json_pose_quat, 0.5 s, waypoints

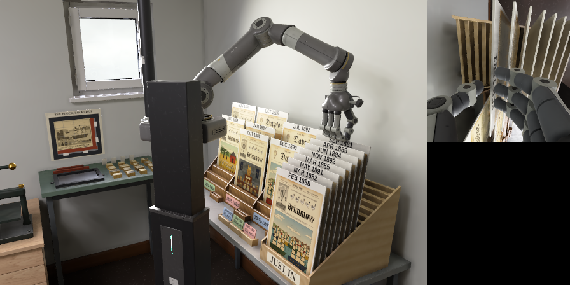R 156 -575 508, 8 -4 -100, -85 52 -9, 18, tips 0 -39 176, 30 2 172, 0 2 172, -30 2 172. Base. Camera -1248 -909 820, 82 52 -23, 53 -85 -3
{"arm": {"position": [0.156, -0.575, 0.508], "rotation": [0.024, -0.491, 0.870, -0.036], "gripper": 0.018, "thumb": [0.000, -0.039, 0.176], "index": [0.030, 0.002, 0.172], "middle": [0.000, 0.002, 0.172], "ring": [-0.030, 0.002, 0.172]}, "base": [0.000, 0.000, 0.000]}

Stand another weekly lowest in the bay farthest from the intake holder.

{"arm": {"position": [0.155, -0.574, 0.494], "rotation": [0.021, -0.490, 0.871, -0.038], "gripper": 0.017, "index": [0.030, 0.002, 0.173], "middle": [0.000, 0.002, 0.173], "ring": [-0.030, 0.002, 0.173]}}
